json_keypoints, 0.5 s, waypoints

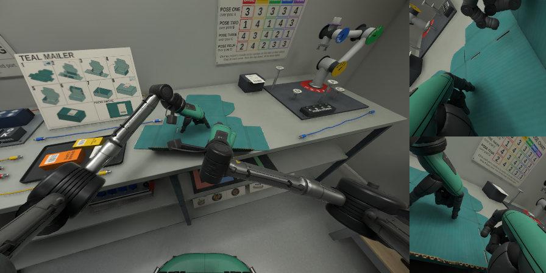R 487 -38 49, 41 0 -91, 87 -29 40, 31, tips 13 14 108, 16 78 108, 6 44 74, -10 40 66, -22 39 60. L 605 39 12, 16 2 -99, -24 97 -1, 74, tips 14 14 122, 15 -106 123, 6 -44 74, -10 -40 66, -21 -39 60. Base. Head 0 36. Camera 158 -1 415, 70 0 -71, 0 -100 0
{"right": {"points": [437.8, -37.8, 158.2, 465.0, -30.2, 38.8, 509.8, -45.1, 59.1], "thumb": [13.5, 14.4, 107.6], "index": [16.0, 78.1, 108.0], "middle": [6.3, 43.6, 74.4], "ring": [-9.9, 39.9, 66.0], "little": [-21.6, 38.7, 59.5]}, "left": {"points": [585.9, 35.6, 130.4, 593.2, 84.1, 11.2, 616.2, -7.1, 12.6], "thumb": [13.5, 14.2, 122.2], "index": [14.9, -106.3, 123.4], "middle": [6.0, -43.6, 74.3], "ring": [-10.0, -40.1, 66.4], "little": [-21.0, -38.7, 59.7]}, "base": [0.0, 0.0, 0.000], "head": [0.000, 0.622]}

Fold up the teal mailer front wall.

{"right": {"points": [470.1, -44.8, 166.0, 497.0, -23.2, 48.5, 539.4, -40.9, 65.1], "thumb": [17.1, 17.0, 106.2], "index": [16.0, 78.2, 108.0], "middle": [6.5, 43.7, 74.8], "ring": [-10.0, 40.4, 65.9], "little": [-21.3, 39.1, 59.5]}, "left": {"points": [587.8, 41.3, 113.5, 595.6, 78.7, -6.9, 615.0, 2.3, -3.5], "thumb": [23.7, -0.1, 126.3], "index": [15.4, -105.7, 124.1], "middle": [6.0, -43.3, 74.7], "ring": [-10.1, -40.3, 66.3], "little": [-20.7, -38.6, 59.7]}, "base": [0.1, 0.2, 0.000]}
